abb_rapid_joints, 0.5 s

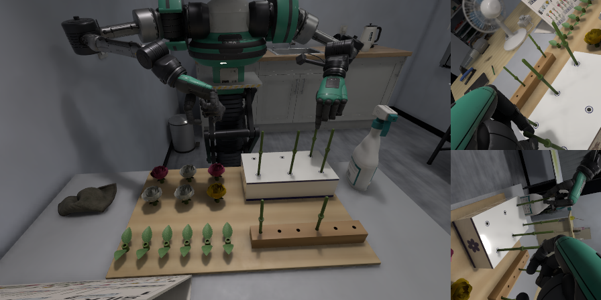R joints 81 66 -88 121 95 -38 -65, 448 -104 1023, 53 11 -84, -20 98 1, 15, tips 17 26 106, 18 67 107, 7 44 74, -10 40 66, -22 39 60. L joints 5 67 -10 130 58 -61 15, 414 231 987, 4 -1 -100, -88 47 -4, 0, tips 15 -37 125, 16 -55 126, 6 -44 66, -10 -42 59, -22 -40 53. Torso joints 331. Base. Camera 961 -97 1272, -84 6 -54, 9 100 -3
T_ROB_R: MoveAbsJ [81.5,66.1,-88.1,120.6,95.4,-38.3,-64.8], vmax, fine, tool0;
T_ROB_R: g_MoveTo 14.7;
T_ROB_R: Set_thumb [17.3,26.0,106.2];
T_ROB_R: Set_index [17.6,67.4,107.5];
T_ROB_R: Set_middle [6.5,44.0,73.7];
T_ROB_R: Set_ring [-9.6,40.5,65.7];
T_ROB_R: Set_little [-21.5,38.7,60.0];
T_ROB_L: MoveAbsJ [4.5,67.4,-9.8,130.5,57.8,-60.5,14.8], vmax, fine, tool0;
T_ROB_L: g_MoveTo 0.0;
T_ROB_L: Set_thumb [15.1,-36.8,124.7];
T_ROB_L: Set_index [16.5,-54.7,125.9];
T_ROB_L: Set_middle [6.5,-44.0,66.2];
T_ROB_L: Set_ring [-9.8,-41.8,59.0];
T_ROB_L: Set_little [-21.9,-40.4,53.5];
Set_torso [330.7];
Set_base [0.0,0.0,0.0];

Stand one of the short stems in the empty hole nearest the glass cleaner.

T_ROB_R: g_MoveTo 15.1;
T_ROB_R: Set_thumb [17.3,25.5,106.4];
T_ROB_R: Set_index [17.8,67.5,107.2];
T_ROB_R: Set_middle [6.5,44.0,73.8];
T_ROB_R: Set_ring [-9.7,40.5,64.9];
T_ROB_R: Set_little [-21.4,38.7,60.1];
T_ROB_L: MoveAbsJ [1.9,65.3,-12.7,128.4,53.1,-56.8,14.0], vmax, fine, tool0;
T_ROB_L: g_MoveTo 2.6;
T_ROB_L: Set_thumb [14.9,-32.5,124.9];
T_ROB_L: Set_index [16.3,-57.5,126.2];
T_ROB_L: Set_middle [6.5,-44.0,65.2];
T_ROB_L: Set_ring [-9.8,-41.7,59.0];
T_ROB_L: Set_little [-21.1,-40.7,52.7];
